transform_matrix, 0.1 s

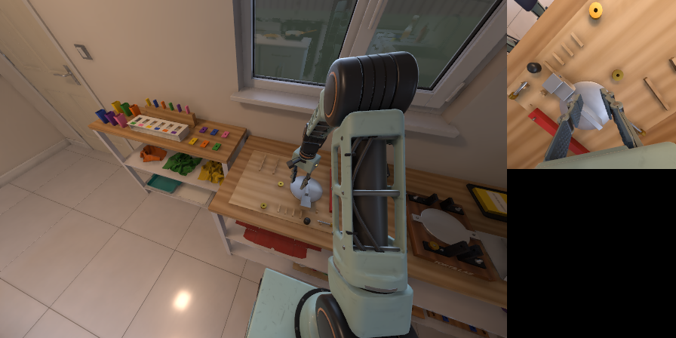R 519 123 91, 0 0 -100, 42 91 0, 42. Base. Camera -6 161 730, 62 22 -75, 33 -94 0
matrix: -0.907 0.421 -0.001 0.519 0.421 0.907 -0.001 0.123 0.000 -0.002 -1.000 0.091; gripper: 0.042
base: 0.000 0.000 0.000

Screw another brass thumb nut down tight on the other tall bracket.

matrix: -0.995 0.104 -0.005 0.528 0.104 0.995 0.006 0.169 0.006 0.005 -1.000 0.082
